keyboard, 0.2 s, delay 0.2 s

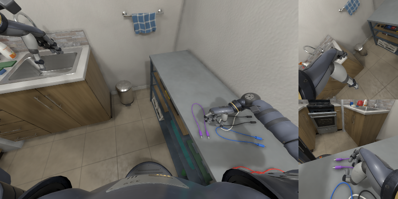R 361 550 244, -24 82 -52, -91 0 42, 14, tips 17 27 106, 17 68 108, 6 44 74, -10 40 66, -21 39 60. L -382 208 369, 0 100 0, 3 0 -100, 96, tips 15 12 123, 21 -106 124, 4 -106 125, -13 -107 122, -28 -104 102. Base. Head -2 52. Camera 596, 0 79 62, 100 0 0

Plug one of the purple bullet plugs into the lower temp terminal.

R> a4 f7 s7 q5
